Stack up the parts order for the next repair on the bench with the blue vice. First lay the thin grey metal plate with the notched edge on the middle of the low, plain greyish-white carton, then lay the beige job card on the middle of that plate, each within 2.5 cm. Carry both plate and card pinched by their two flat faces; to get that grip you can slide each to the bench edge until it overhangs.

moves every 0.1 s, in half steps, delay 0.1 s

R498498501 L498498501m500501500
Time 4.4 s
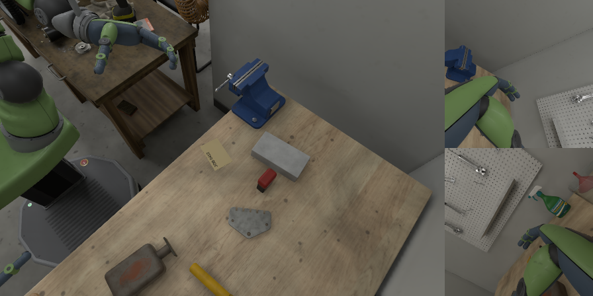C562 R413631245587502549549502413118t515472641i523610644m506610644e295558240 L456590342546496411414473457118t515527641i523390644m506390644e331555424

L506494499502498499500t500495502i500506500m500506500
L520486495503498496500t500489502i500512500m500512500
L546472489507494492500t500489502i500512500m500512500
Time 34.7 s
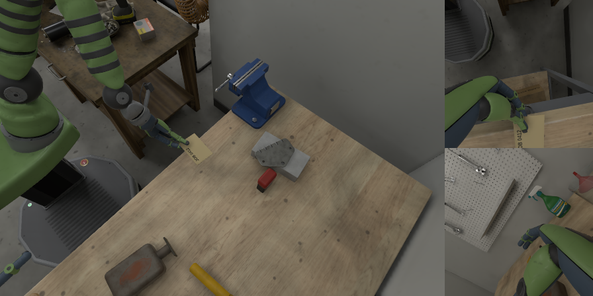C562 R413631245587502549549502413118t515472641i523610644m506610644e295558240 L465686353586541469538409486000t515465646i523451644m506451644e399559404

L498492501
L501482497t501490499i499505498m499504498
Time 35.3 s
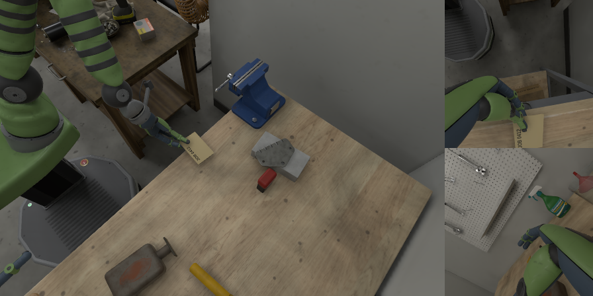C562 R413631245587502549549502413118t515472641i523610644m506610644e295558240 L468680351587540472538409487000t515464646i523451644m506451644e394555401

L581440456501452497500e547522486
L589450450501446497500
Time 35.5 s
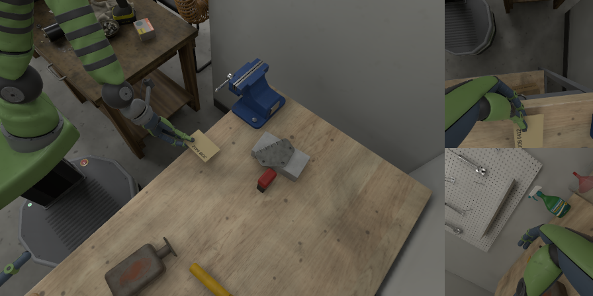C562 R413631245587502549549502413118t515472641i523610644m506610644e295558240 L474674349590539483538408492000t515464646i523451644m506451644e397556399

L595460449500442496500
L597468448500440496500
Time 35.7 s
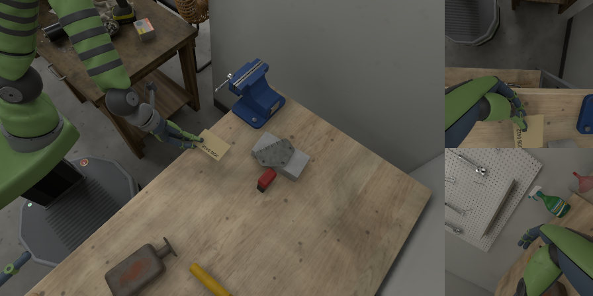C562 R413631245587502549549502413118t515472641i523610644m506610644e295558240 L482670345592539497539408497000t515464646i523451644m506451644e404560398

L601474446499440494500
L602480445500442496500
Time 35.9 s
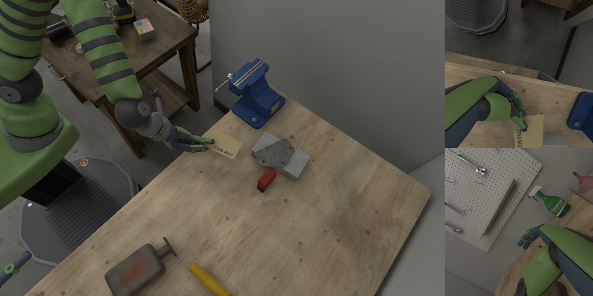C562 R413631245587502549549502413118t515472641i523610644m506610644e295558240 L493667341591538518537407506000t515464646i523451644m506451644e414566394

L604488444500442496500
L605496446502442495500
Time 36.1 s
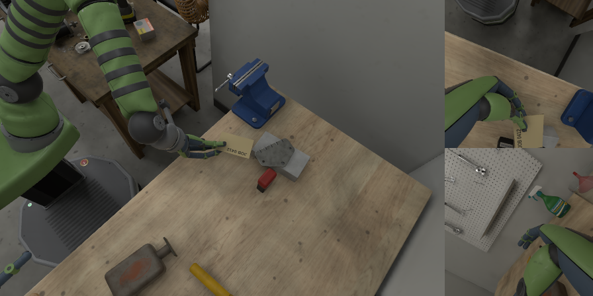C562 R413631245587502549549502413118t515472641i523610644m506610644e295558240 L500666338588537529535407511000t515464646i523451644m506451644e422573388

L602506450502446495500
L593514454502454495500e573600408
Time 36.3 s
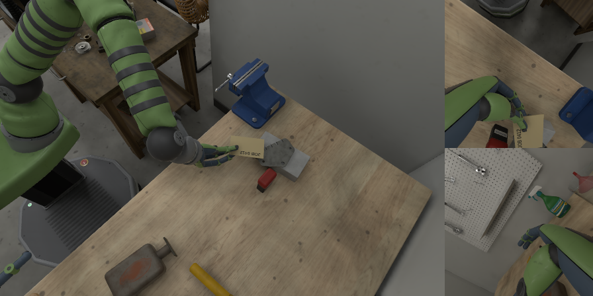C562 R413631245587502549549502413118t515472641i523610644m506610644e295558240 L509666334582536544532407516000t515464646i523451644m506451644e430581380

L572518465500468496500
L548516476500480496500
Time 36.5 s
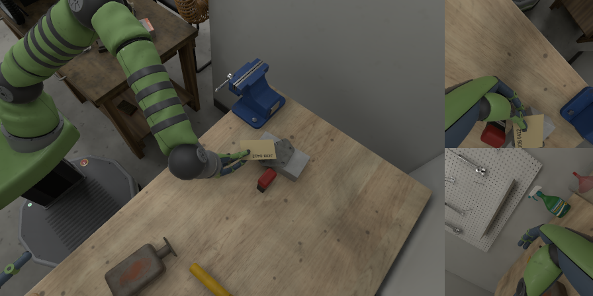C562 R413631245587502549549502413118t515472641i523610644m506610644e295558240 L516668331575535555529406520000t515464646i523451644m506451644e435590373

L524508490
hold
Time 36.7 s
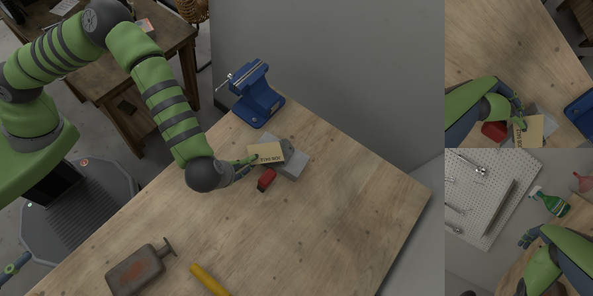C562 R413631245587502549549502413118t515472641i523610644m506610644e295558240 L520669329572535560527406521000t515464646i523451644m506451644e437593370

L501498502
hold
